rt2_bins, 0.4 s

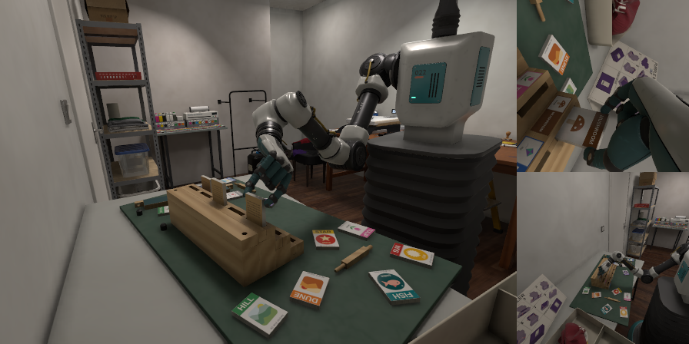R 635 -93 175, 73 1 -68, -4 100 -3, 33, tips 15 14 124, 15 78 125, 6 45 63, -10 43 56, -22 41 51. Base. Camera 963 324 387, -59 -75 -29, -78 63 -4

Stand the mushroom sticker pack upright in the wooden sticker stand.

0 118 126 140 130 131 122 142 128 115 129 128 141 129 128 127 130 128 127 130 127 128 129 128 128 128
